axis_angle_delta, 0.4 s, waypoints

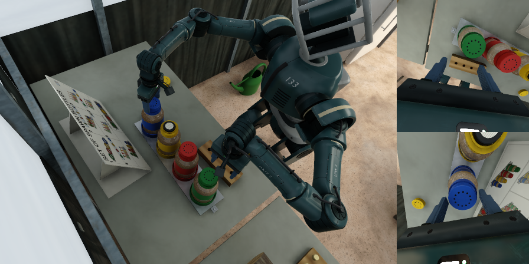R 573 -87 191, -1 0 -100, 63 77 -1, 70. L 409 250 242, 0 0 -100, 52 -86 0, 70. Base. Camera 669 522 996, -25 -47 -85, -95 28 12

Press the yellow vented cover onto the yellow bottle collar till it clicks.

right position: -0.4 -0.9 3.3; rotation: -0.83 0.53 0.14 0.1
left position: 0.0 0.0 0.0; rotation: 0.13 0.96 0.26 0.1
base: 0.0 0.0 0.0
